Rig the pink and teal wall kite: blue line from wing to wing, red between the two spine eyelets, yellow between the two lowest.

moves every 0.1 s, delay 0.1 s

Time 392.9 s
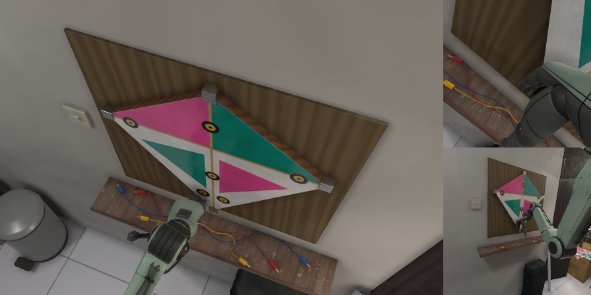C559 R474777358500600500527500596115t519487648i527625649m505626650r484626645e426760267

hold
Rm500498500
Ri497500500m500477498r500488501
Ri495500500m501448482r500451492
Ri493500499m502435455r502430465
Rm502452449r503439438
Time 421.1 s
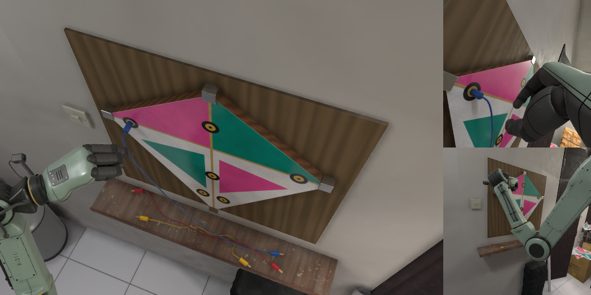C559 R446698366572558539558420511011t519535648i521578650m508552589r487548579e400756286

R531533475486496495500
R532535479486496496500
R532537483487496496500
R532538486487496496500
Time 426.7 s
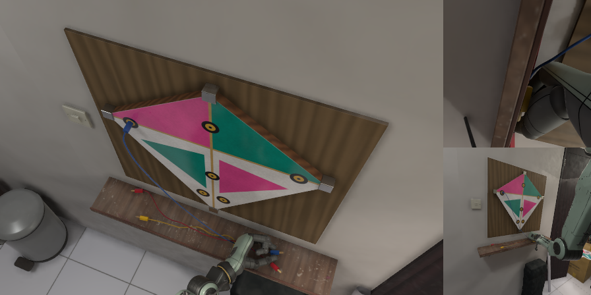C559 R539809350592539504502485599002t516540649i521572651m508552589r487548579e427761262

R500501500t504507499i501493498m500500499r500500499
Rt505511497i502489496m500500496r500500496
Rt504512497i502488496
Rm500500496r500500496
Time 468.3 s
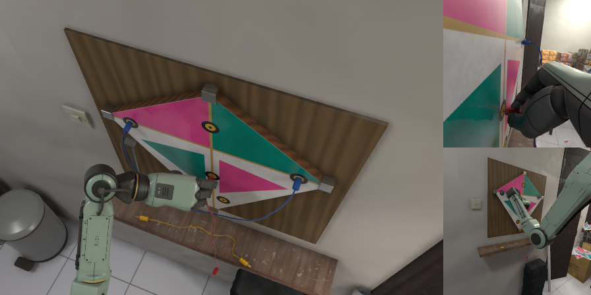C559 R492728368554574539582463456000t520545647i523571650m509554576r487552568e420753291

hold
R500501502
Rt502524491i503473489
Rt503527489i504471487
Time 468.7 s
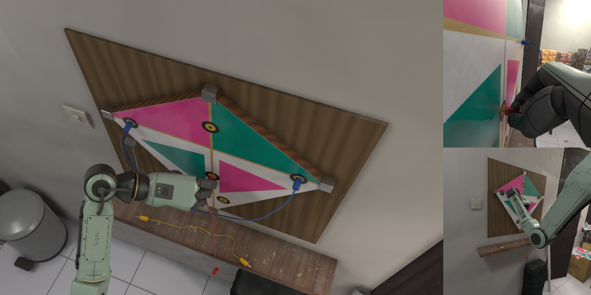C559 R492728368555574539582463456000t520545647i523571650m509554576r487552568e420753291

R500501503500498500500i504470486
R500501504498494501500t503527488
R501501505496491502500i506469486
R502501507497493501500
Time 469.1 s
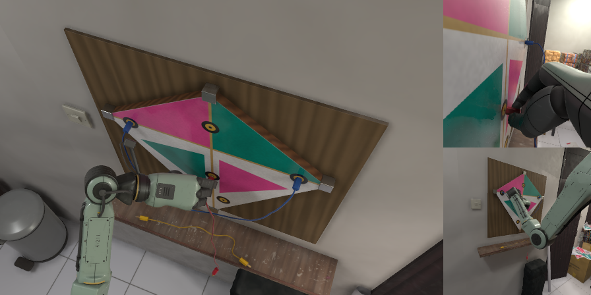C559 R492728369552575541584463461000t519546647i521571650m509554576r487552568e420754290

R501502508498496500500
R500503508
R500503509500498501500
R501503509
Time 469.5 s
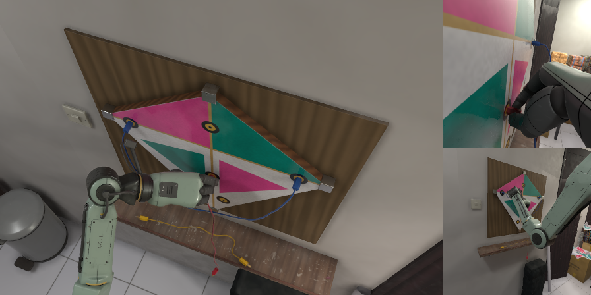C559 R492728370549576541586463466000t518547647i521572650m509554576r487552568e421754290

R501503509
R501504509
hold
hold
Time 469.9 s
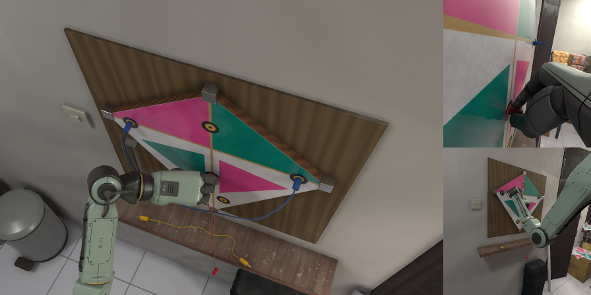C559 R493728371549577542587463466000t516547647i521572650m509554576r487552568e421753291

hold
R500502504
R500501502
R500500500
R500499499
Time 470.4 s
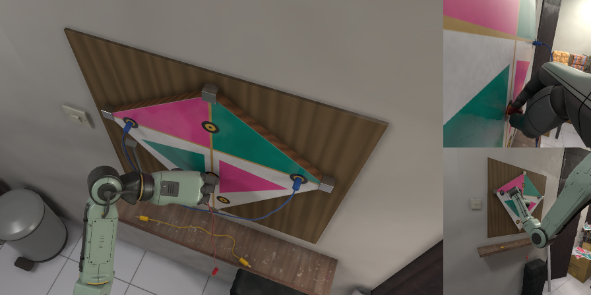C559 R493728371548577542587463467000t517547647i521572650m509554576r487552568e421753290

R500499499
hold
hold
hold
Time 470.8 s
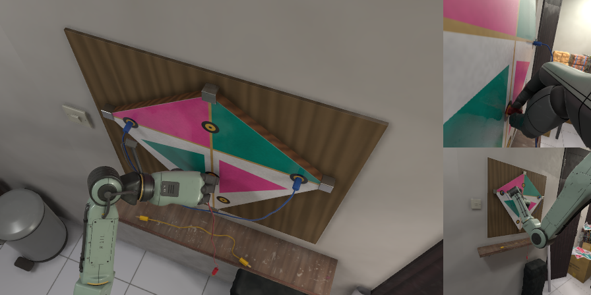C559 R493728371548577542587463467000t517546647i521572650m509554576r487552568e421753290

hold
R499499499
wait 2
R500499500t503514495i503483494
R500500500t500501500i500499500
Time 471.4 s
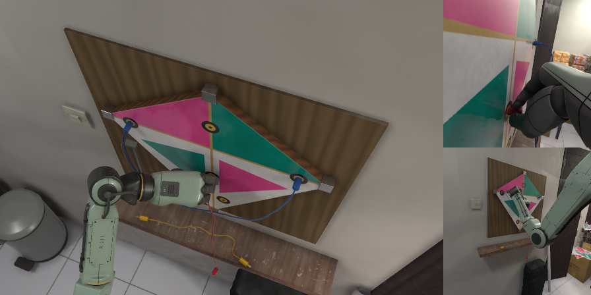C559 R493728371548577542587463467000t517546647i521572650m509554576r487552568e421753290

R500500500t500499500i500501500
hold
Rt501500499i500500499
Rt501500500i500501500
Rt500495500i499505500m500500501r500500501
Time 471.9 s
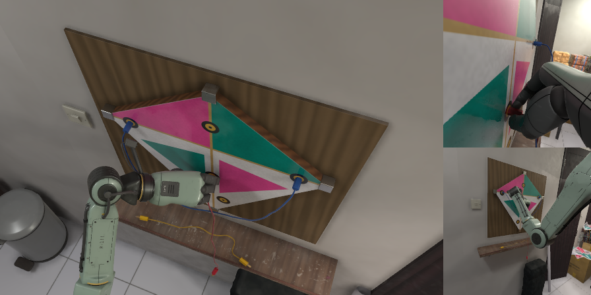C559 R493728371548577542587463467001t517544647i521574650m509554576r487552568e421753290

Rt502491501i499506500m500498504r500498505
Rt502491501i499504500m500499508r500497508
R500499500t502495501i500501500m500499506r500497508
R498496499t501496501i500501500r500499506
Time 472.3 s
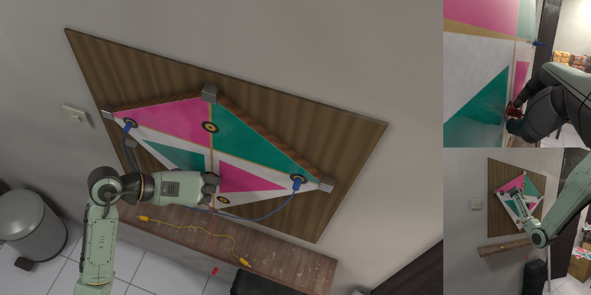C559 R493728371548577542587463467011t519535648i520580650m509552582r487549574e421753290

R495491495m499500503r500499504
R492484490499500501500
R490480483m500500503
R490479473499500502500m500500503r500500501
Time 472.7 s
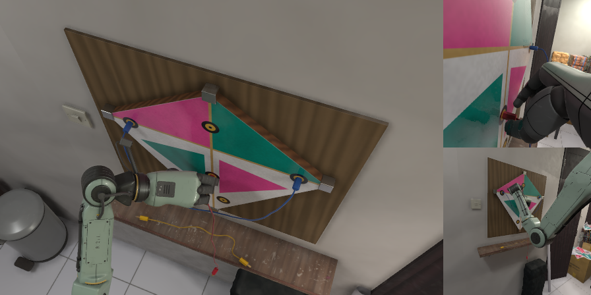C559 R490722368548577542587464468014t519532649i520581650m508552585r487548579e421753291

R492486465498500502500
R496497459497500502500m500500503
R499511458497500503500m500501502
R501525459497500504500m500501502
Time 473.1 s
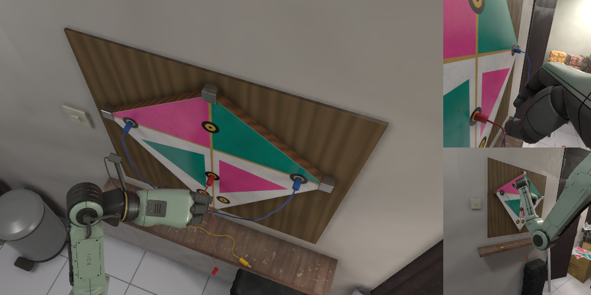C559 R487719352545580540589466469015t519532649i520581650m508552588r487548580e421755288

R501536463497500504500
R501543469497501504500
R500547476498501505500
R500549481498501506500
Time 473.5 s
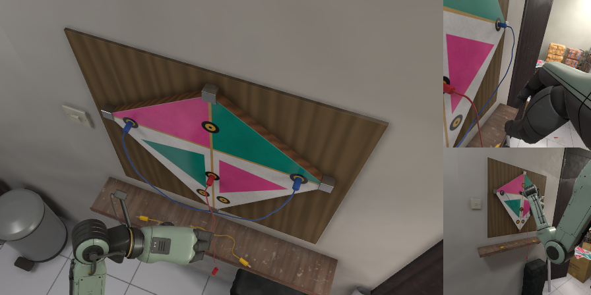C559 R487735336540584537591470470015t519532649i520581650m508552590r487548580e417761268

R500551485498501506500
R500551488499501507500
R500552490499500507500
R501552492499500508500
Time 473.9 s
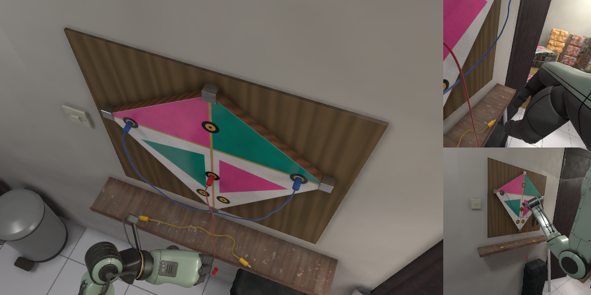C559 R487759330531588535593479470015t519532649i520581650m508552590r487548580e412764251

R501552495499501508500
R501552497499501509500
R502553498499500509500
R503553499500500510500
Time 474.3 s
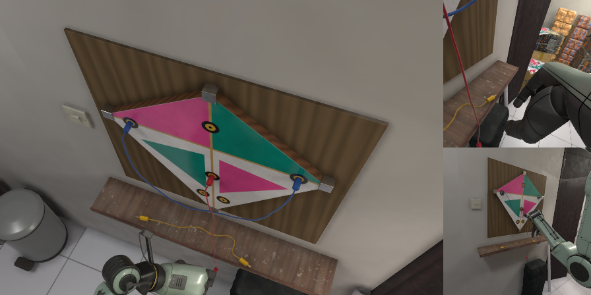C559 R487782328519592534595491469015t519532649i520581650m508552590r487548580e408764243

R504552501500500510500
R505552502500500511500
R506552503500500511500
R507552505501500511500
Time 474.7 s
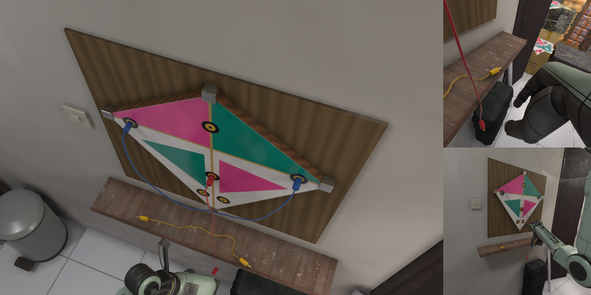C559 R488807328504594534595507469015t519532649i520581650m508552590r487548580e408764243

R507549505501499512500
R508543505500499511500
R507535505500500509500
R506526505500500506500
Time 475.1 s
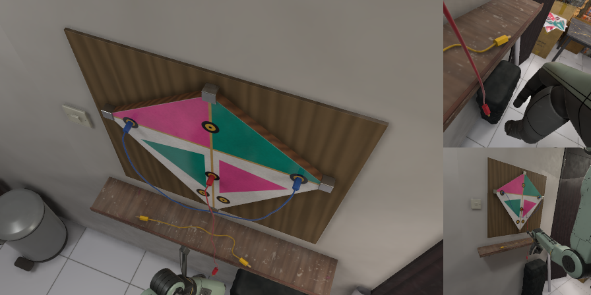C559 R490828330487593534592524470015t519532649i520581650m508552590r487548580e412764249

R505518504500500504500
R502511502500500502500
R501505501500500501500
hold
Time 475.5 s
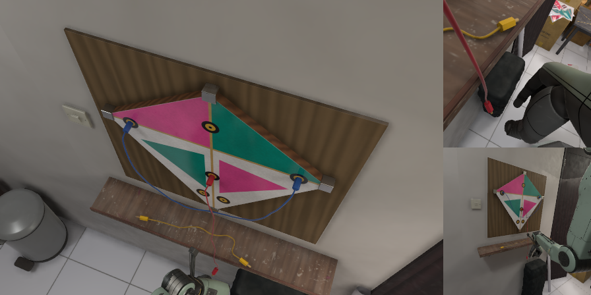C559 R491835332481592535591529470015t519532649i520581650m508552590r487548580e416764253

hold
R501501503
R503503506
R506507512
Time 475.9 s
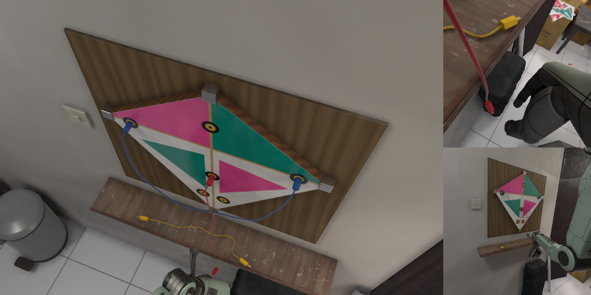C559 R492836333481592535591530470015t519532649i520581650m508552590r487548580e417763254

R509511518
R509513520500499500500
R507514519
R504513515
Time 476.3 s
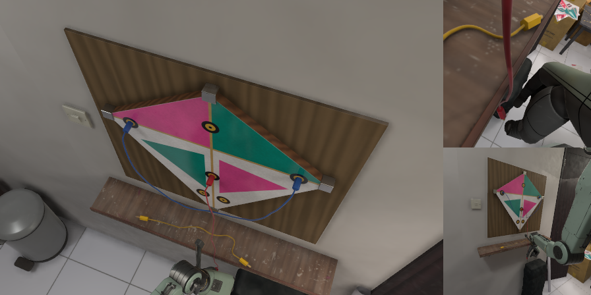C559 R496841340481592534591530471015t519532649i520581650m508552590r487548580e422762260

R502510511
R501507507
R500503504
hold
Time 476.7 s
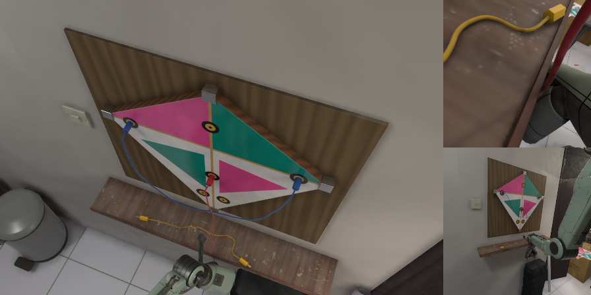C559 R497845345481592534591530471015t519532649i520581650m508552590r487548580e426761266

hold
hold
R500501500
Rt500501500
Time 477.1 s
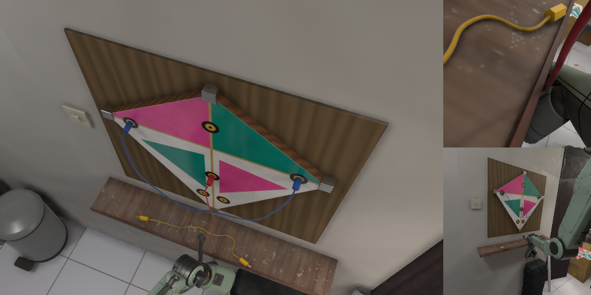C559 R496845345481592535591530471015t519532649i520581650m508552590r487548580e426761266

R500500500t500505500i500496500
R500499500t500506500i500495500
Rt500505500i500495500
Rt500505500i500495500
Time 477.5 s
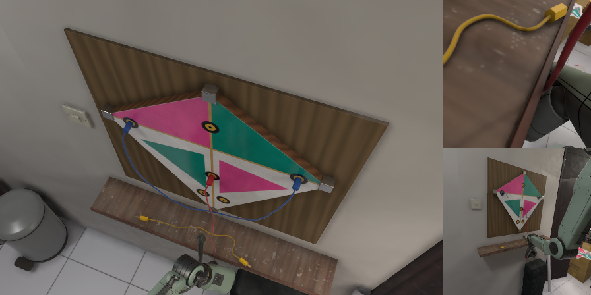C559 R496845345481592535591530471009t519537649i521577650m508553590r487548580e426761266

Rt500505500i501495500
Rt500505500i501495500
Rt500505500i501494500
Rt500505500i500495500
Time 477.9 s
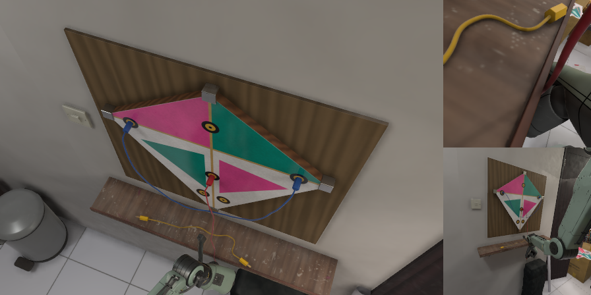C559 R496845345481592535591530471000t520542649i522571650m508553590r487548580e426761266

Rt500505500i500494500
Rt500505500i501494500
Rt500505500i501494500
Rt500505500i501494499
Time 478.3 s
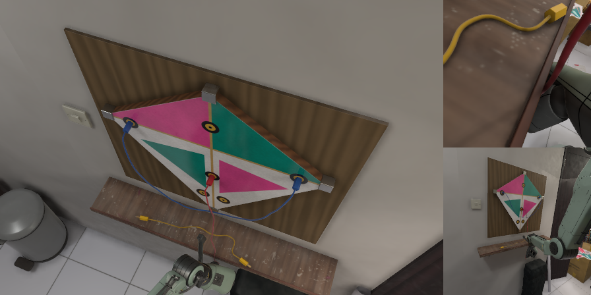C559 R496845345481592535591530471000t520548649i522565651m508553590r487548580e426761266

Rt500504499i500496499
Rt500505498i500496499m500500499
Rt500507497i501494498r500500499
Rt501509497i502492497m500500497r500501497
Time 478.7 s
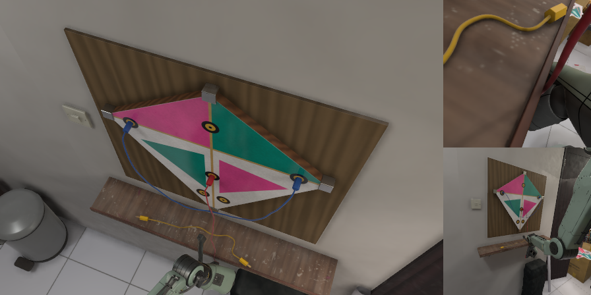C559 R496845345481592535591530471000t519549649i522564651m508553589r487548580e426761266

Rt501510497i502490497m500500496r500500496
Rt501513496i502487496
Rm500500496r500500497
Rt501507498i501492498m500500496r500500497
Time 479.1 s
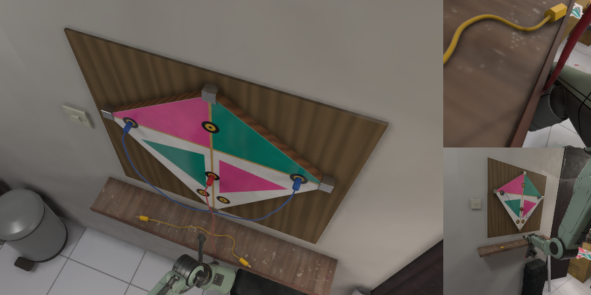C559 R496845345481592535591530471000t519549649i523563651m508553585r487548576e426761266

Rt501505499i501496499r500501498
Rt500503499i500498499m500500501r500501501
Rt500502499i499499500m500500504r500500503
Rm500500505r500499504
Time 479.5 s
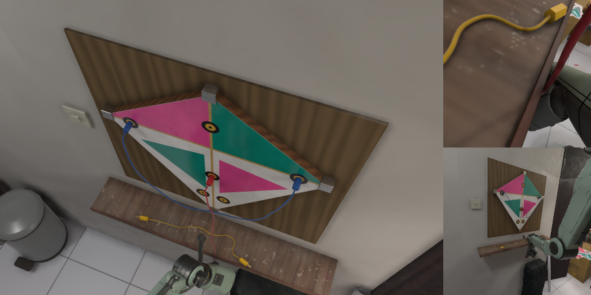C559 R496845345481592535591530471000t519548650i523562650m508553583r487549574e426761266

Rm500500505r500499504
Rt502513496i502488496m500499500r500501500
Rt502514495i503486495m500500496r500500496
R500500501t501507498i501494498m500500496r500500496
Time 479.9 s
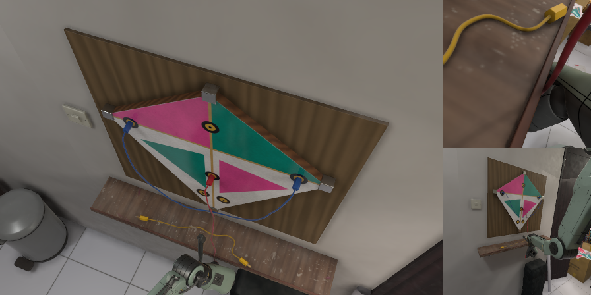C559 R496845345481592535591530471000t519549649i522563651m508552587r487549577e426761266

Rt501510497i501491497m500500496r500500497
Rt502514495i502486495m500500496r500501497
Ri502486495r500501497
Rt502512496i502488496m500500496r500501497
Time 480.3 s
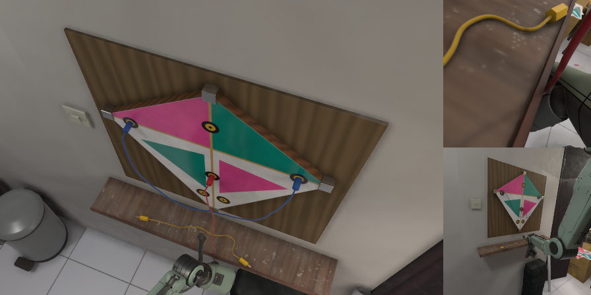C559 R496845345481592535591530471000t519550649i523563651m508552581r487549572e426761266

Rt502511497
R500500499502500499500t502503498i501496498m500500501r500500501
R500501499504499499500t501491500i498511501m500500507r500499506
R500501498505498500500t501484500i499510499m500500511r500499507
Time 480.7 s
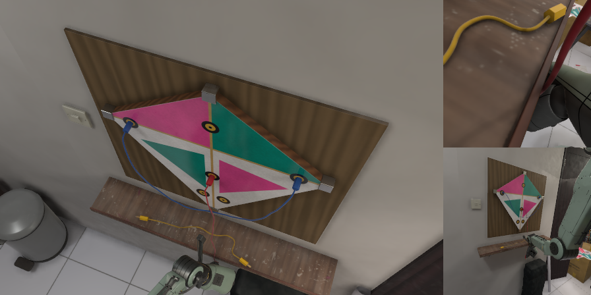C559 R496845345482591536591530472000t519549649i522563650m508552579r487550571e425761266

R501500499507498500500t501484501i498516500m500500508r500499507
R501500499507498499500t500489500m500500503
R500501499505498499500i499507500m500500501
R500500499r500500501
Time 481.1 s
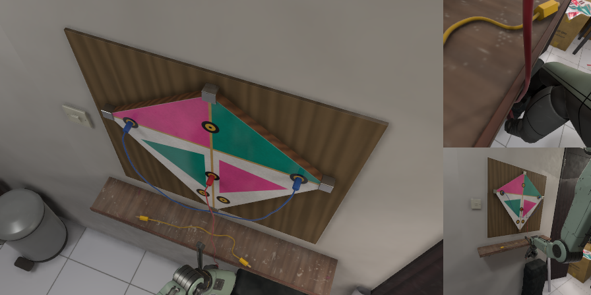C559 R497845345481588544592531478013t520533649i521579650m508552589r487548579e423762262

R500500499501500500500
hold
hold
hold
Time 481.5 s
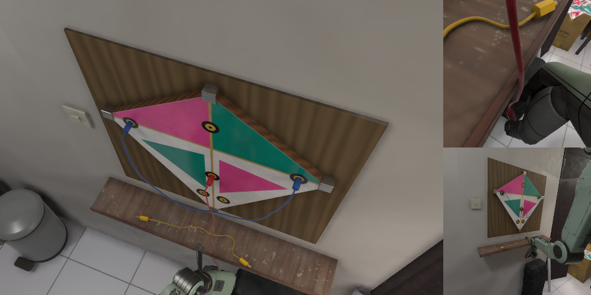C559 R497846345481587545593531479015t520532648i521580650m508552589r487548580e423762261

hold
hold
hold
hold
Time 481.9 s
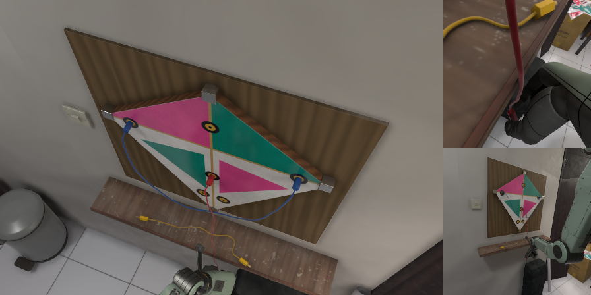C559 R497846345481587545593531479015t520532648i521580650m508552589r487548580e423762261

hold
R499500501t500503500i500497500
R499501502t500502500i500498500
R499501502t500506499i500494499m500500498r500500498
Rt500502500i500498500m500500501r500499500
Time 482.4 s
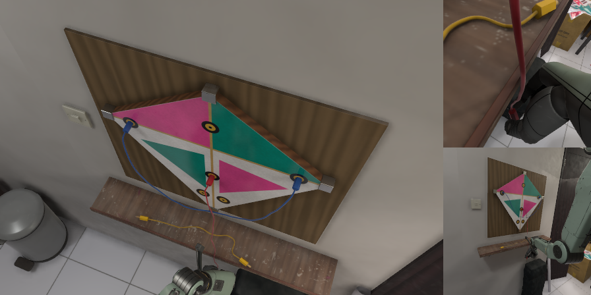C559 R496846345481587545593531479012t520534648i521578650m508552589r487548580e423762261

R500500501t500502500i500497500m499500500r500500499
Rt500506499i501494499m500500498r500500498
Rt500499500i500499500m500501500r500500501
Ri500502500
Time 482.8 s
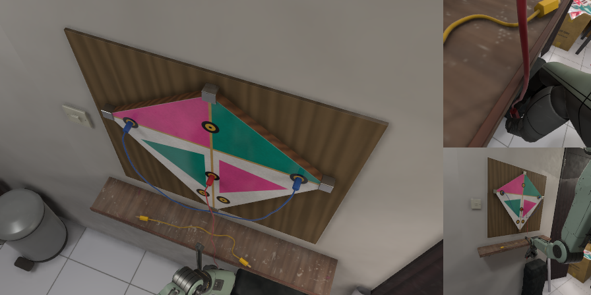C559 R496846346481587545593531479006t520537648i521574650m508552588r487548578e423762261

Rm500500502r500500502
Rt500499501
Ri500499500
Rt500504500i500497500
R500501499t500506500
